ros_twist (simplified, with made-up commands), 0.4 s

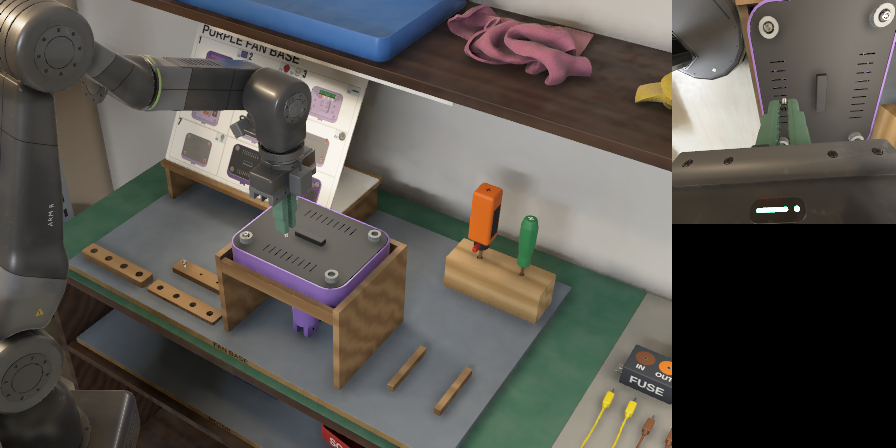R 356 -363 1061, 0 0 -100, 82 -57 0, 8. Camera -757 -458 1908, 79 1 -61, 1 -100 -1

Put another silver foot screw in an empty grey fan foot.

twist: {linear: {x: -0.133, y: -0.149, z: -0.009}, angular: {x: 0.00, y: 0.00, z: 0.00}}
gripper: {position: 0.007}
